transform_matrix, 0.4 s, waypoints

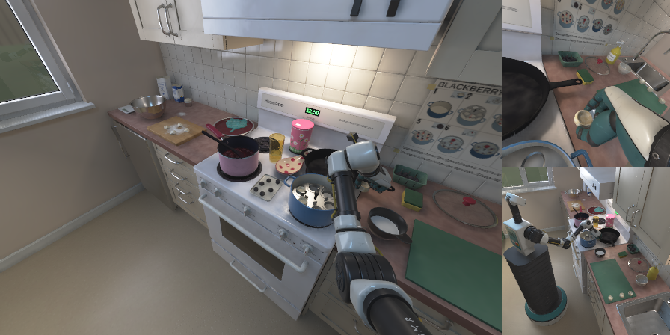R 615 -395 1068, 25 2 -97, 9 -100 1, 19, tips 15 24 124, 15 71 125, 7 44 67, -10 41 59, -22 41 54. Base. Head 2 38. Camera 83 0 1564, 78 3 -62, 3 -100 0
matrix: 0.964 0.091 0.251 0.615 0.090 -0.996 0.017 -0.395 0.252 0.006 -0.968 1.068; gripper: 0.019; thumb: 0.015 0.024 0.124; index: 0.015 0.071 0.125; middle: 0.007 0.044 0.067; ring: -0.010 0.041 0.059; little: -0.022 0.041 0.054
base: 0.000 0.000 0.000
head: 0.034 0.664

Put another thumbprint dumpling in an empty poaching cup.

matrix: 0.963 0.091 0.254 0.614 0.090 -0.996 0.018 -0.394 0.254 0.005 -0.967 1.069; gripper: 0.005; thumb: 0.016 0.027 0.124; index: 0.016 0.067 0.124; little: -0.021 0.041 0.054
base: 0.023 0.051 0.142
head: 0.044 0.657
